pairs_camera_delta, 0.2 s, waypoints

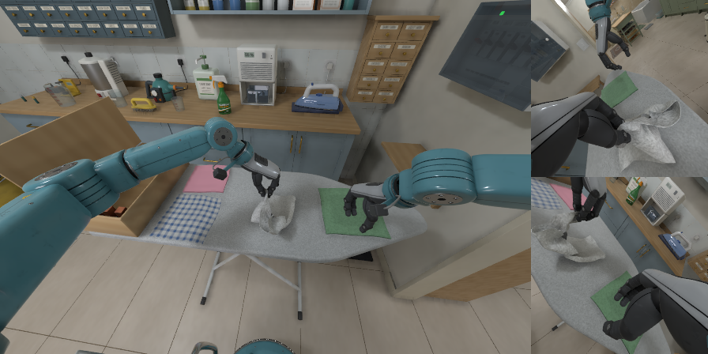R 235 109 456, 3 84 55, -15 -54 83, 40, tips 15 19 124, 21 74 125, 4 74 125. L 2 48 534, 0 73 68, -100 5 -6, 0, tips 16 -40 125, 22 -52 126, 4 -49 126. Base. Head 6 43. Camera 1394, 0 -73 -68

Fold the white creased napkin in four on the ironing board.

R: position x=+0 y=+0 z=+0 grip=-1 thumb thumb_x=+0 thumb_y=+0 thumb_z=+0 index index_x=+0 index_y=-1 index_z=+0 middle middle_x=+0 middle_y=-1 middle_z=+0 | L: position x=+1 y=-23 z=-3 rotation rx=+0.1 ry=-0.1 rz=+0.0 thumb thumb_x=+1 thumb_y=-20 thumb_z=-8 index index_x=-2 index_y=+12 index_z=-5 middle middle_x=+0 middle_y=+6 middle_z=-3
